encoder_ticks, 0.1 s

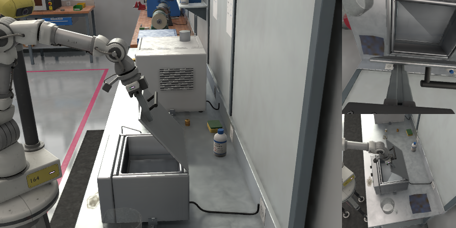R joints -22 11 22 95 -3 53 -4, 408 355 392, 24 28 -93, -75 66 0, 0. Torso joints 411. Camera 1312 -371 895, -68 62 -39, 68 73 -2
1797,2177,2302,3125,2017,2653,2000,0,411

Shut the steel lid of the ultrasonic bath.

1804,2162,2299,3210,2019,2649,1995,0,411
